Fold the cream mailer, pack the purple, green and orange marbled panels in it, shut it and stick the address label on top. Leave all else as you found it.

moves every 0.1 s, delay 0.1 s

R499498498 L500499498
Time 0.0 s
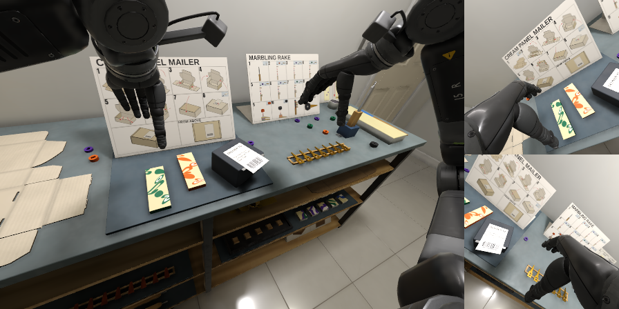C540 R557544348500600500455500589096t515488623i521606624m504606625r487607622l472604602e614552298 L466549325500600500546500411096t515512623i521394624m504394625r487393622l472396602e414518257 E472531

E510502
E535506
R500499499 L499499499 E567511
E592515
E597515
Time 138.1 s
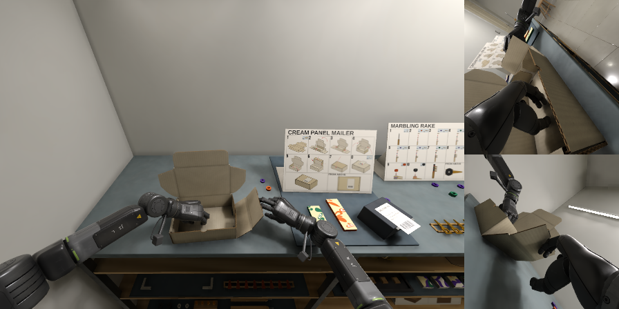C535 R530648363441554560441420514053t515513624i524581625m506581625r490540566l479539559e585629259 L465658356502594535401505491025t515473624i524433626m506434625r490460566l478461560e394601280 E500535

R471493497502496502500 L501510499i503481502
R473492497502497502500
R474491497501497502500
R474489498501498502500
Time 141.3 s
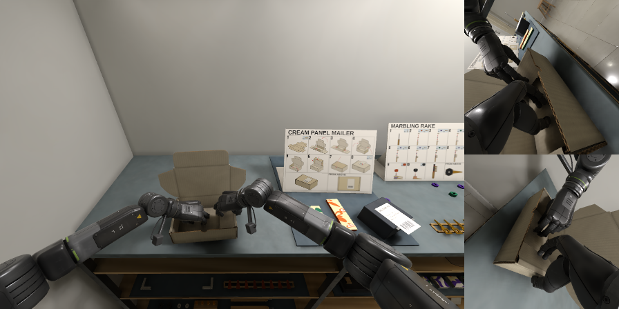C535 R497650360509593535401505512042t514518624i524575625m506574625r490541563l478540557e578605294 L465658356502594535400505491025t515473624i524433626m506434625r490460566l478461560e394601280 E500535

R499506500498498482500t502513498i499493499m500494499l501500499
R499505500499498484500t502513498r500500499
R500504500499498488500t502515497i500495499m500495499
R500504500499498493500t502516497i500495499m500495499r500501499l500500499
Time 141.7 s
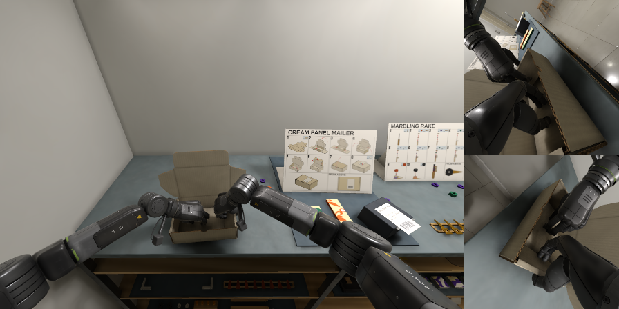C535 R498651360528590534404526510034t514521624i523570625m506570624r490541562l479540556e571601299 L465658356502594535400505491025t515473624i524433626m506434625r490460566l478461560e394601280 E500535

R500502500t502516497i500495500m500495499
R500502500t502517497i500495500m500494499 Li504482502
R501501500t502517496i500495499
R501501500499499501500t502519495i500493498m500493498r500500499
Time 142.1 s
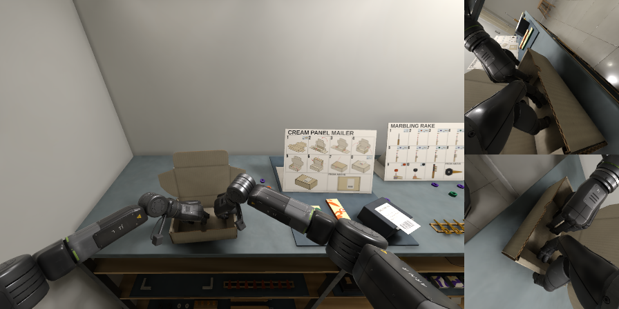C535 R499652360533588534406532508025t514526623i523566625m506566624r490541561l479540555e569600300 L465658356502594535400505491025t515473624i524433626m506434625r490460566l478461560e394601280 E500535

R500501499499499502500t503519495i499493499m499493498l500500499
R500501499t503520495i499493499m499491498
R501501499t503521494i499493498m499491497
R502502500500500501500t503522493i500492497m500491496r500500499 Li503482502
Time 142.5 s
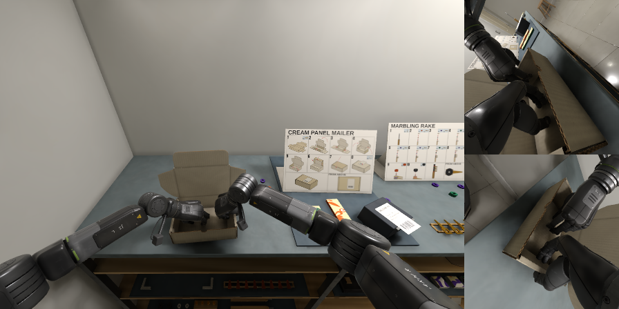C535 R499652359531589534405531507022t514527623i523564625m506565624r490541560l478540554e570600300 L465658356502594535401505491025t515473624i524433626m506434625r490460566l478461560e394601280 E500535

R503502500500500501500t504523493m500490496
R503502500500500501500t504524492l500501499 Li503482501
R504502500499499501500t504524492i499491498m500488496r499501499
R504502499t504525491i498490497m500488494
